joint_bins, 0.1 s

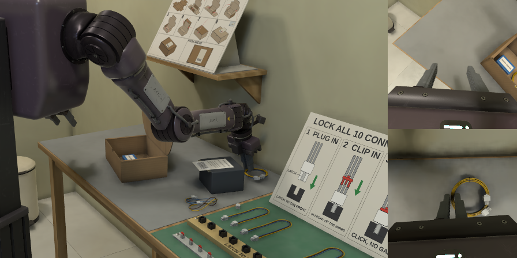R joints 34 13 1 51 -13 -68 29, 666 -359 830, 28 -12 -95, -39 -92 0, 9. L joints -18 35 2 126 -39 -58 70, 464 263 941, 63 1 -78, 9 -99 7, 60. Torso joints 810. Base. Camera -813 -889 1452, 85 43 -30, 46 -89 3

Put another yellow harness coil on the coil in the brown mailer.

127 128 131 135 126 121 128 0 128 128 128 128 128 128 128 139 128 128 128 128
